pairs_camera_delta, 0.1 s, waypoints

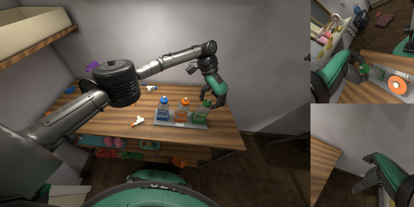R 545 -122 338, 1 62 78, 28 -75 60, 96, tips 15 -12 123, 21 106 124, 4 106 125, -13 107 122, -28 104 102. L 242 -5 476, 1 63 78, -68 -57 47, 40, tips 15 -19 124, 24 -73 126, 7 -74 126, -10 -42 57, -22 -41 52. Base. Camera 545, -1 -62 -78

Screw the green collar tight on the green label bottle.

R: position x=+0 y=+0 z=+1 rotation rx=+0.1 ry=+0.1 rz=+0.0 thumb thumb_x=+0 thumb_y=+0 thumb_z=+0 | L: position x=-1 y=+0 z=+1 rotation rx=+0.3 ry=-9.3 rz=-11.6 grip=+1 thumb thumb_x=+0 thumb_y=-1 thumb_z=+0 index index_x=+0 index_y=-2 index_z=+0 middle middle_x=+0 middle_y=+0 middle_z=+0 ring ring_x=+0 ring_y=+1 ring_z=+5 little little_x=+1 little_y=+2 little_z=+7 | base forward=+0 left=+0 turn_left=+0.0
